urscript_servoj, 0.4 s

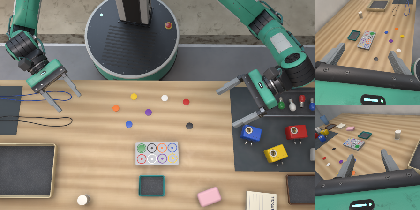R joints 43 15 -25 117 -133 71 5, 630 -17 171, 60 73 -33, 76 -65 -5, 64. L joints 31 59 11 96 107 -86 123, 577 465 217, 52 -73 -44, -85 -42 -30, 107. Torso joints 468. Camera 812 293 1019, -25 -4 -97, -17 99 0
servoj([0.7462, 0.2694, -0.4372, 2.0366, -2.3147, 1.2476, 0.0810]) # right
rq_move(107) # right
servoj([0.5334, 1.0370, 0.1932, 1.6755, 1.8734, -1.4980, 2.1527]) # left
rq_move(7) # left
set_torso([0.468])

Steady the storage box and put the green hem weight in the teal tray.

servoj([0.8469, 0.0737, -0.6188, 1.8884, -2.6306, 1.3761, 0.2808]) # right
rq_move(153) # right
servoj([0.8109, 0.9504, -0.1602, 1.5517, 1.7156, -1.6001, 2.1636]) # left
